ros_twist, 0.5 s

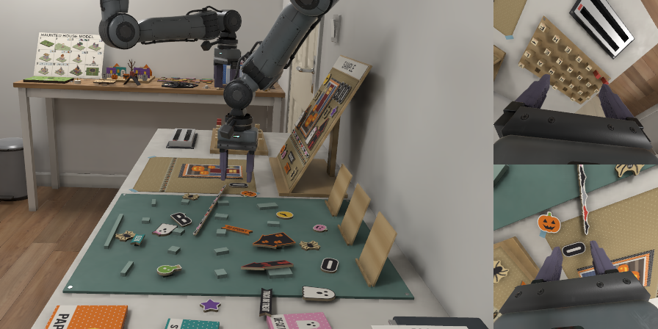R 227 -165 831, 0 0 -100, -78 62 0, 54. L 431 259 993, 0 0 -100, 0 100 0, 94. Base. Camera -387 -1173 1214, 52 81 -29, 85 -53 4

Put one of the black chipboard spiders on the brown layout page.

right_twist: {linear: {x: -0.191, y: -0.031, z: 0.041}, angular: {x: 0.00, y: 0.00, z: 0.83}}
right_gripper: {position: 0.051}
left_twist: {linear: {x: 0.000, y: 0.000, z: 0.000}, angular: {x: 0.00, y: 0.00, z: 0.00}}
left_gripper: {position: 0.094}
cmd_vel: {linear: {x: 0.000, y: 0.000}, angular: {z: 0.000}}
